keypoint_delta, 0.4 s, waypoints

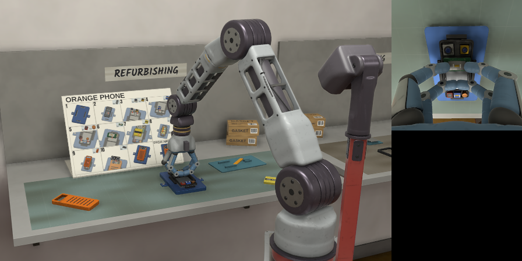R -43 635 1571, -1 100 1, 92 0 39, 23, tips 18 -19 131, 18 21 131, -18 6 129, -18 -6 129. Base. Camera 661, 0 29 96, 100 -1 0

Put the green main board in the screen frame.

R500503500513500505486500494t500506497i500490495m500494496r500506496 B500500500
